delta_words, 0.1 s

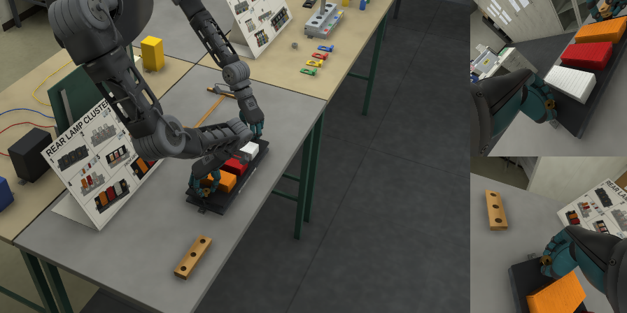R -95 1214 1188, 0 100 0, -96 0 -28, 20, tips 15 29 124, 24 63 125, 7 64 124, -10 41 61. L 46 1217 1462, 1 100 1, -55 0 83, 20, tips 15 -27 124, 23 -62 124, 6 -63 125, -10 -40 61. Base. Camera 1280, 0 67 74, 100 0 0

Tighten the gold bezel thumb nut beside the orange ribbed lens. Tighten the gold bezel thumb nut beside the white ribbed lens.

R left 1 cw 15 close 15t502519494i498490497m499493498r500501497 L left 1 near 2 tipnear 1 cw 13 tipleft 1 close 15t502478494i499506498m500509497r500500497 B500500500
